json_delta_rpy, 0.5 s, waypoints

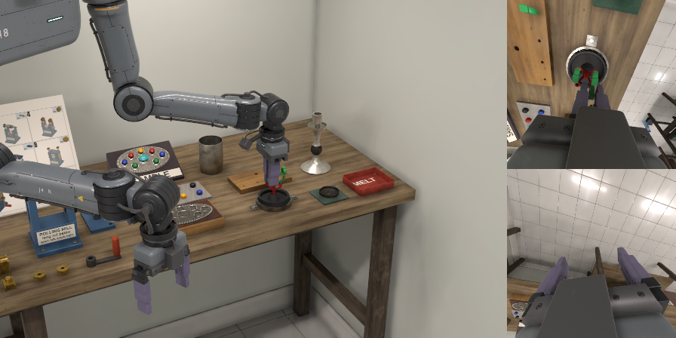R 506 -82 166, 0 0 -100, 0 -100 0, 94. L 308 541 86, -1 0 -100, 89 -46 -1, 16. Base. Camera 1329 -864 1009, -54 70 -46, 79 61 -1

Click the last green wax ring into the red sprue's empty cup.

{"right": {"position": {"x": -0.2, "y": -0.1, "z": -0.1}}, "left": {"position": {"x": 0.4, "y": 0.1, "z": 12.4}, "rotation": {"roll": 0.1, "pitch": -0.1, "yaw": 0.1}}}
